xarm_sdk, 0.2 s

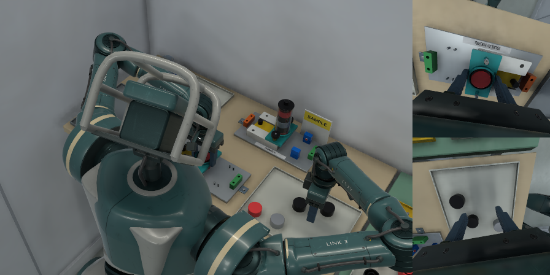R 414 -200 80, -1 0 -100, -96 -26 1, 63. L 363 162 50, 1 0 -100, -11 99 0, 57. Base. Camera -383 -516 1192, 51 46 -72, 68 -74 1
right.set_servo_cartesian([413.9, -199.6, 80.5, 179.3, 0.0, -74.8])
right.set_gripper_position(487)
left.set_servo_cartesian([362.6, 162.3, 50.4, -179.9, 0.8, -173.8])
left.set_gripper_position(440)
base.move(0.0, 0.0, 0.0)

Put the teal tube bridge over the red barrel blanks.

left.set_servo_cartesian([362.6, 162.3, 50.7, -179.9, 0.8, -173.8])
left.set_gripper_position(556)
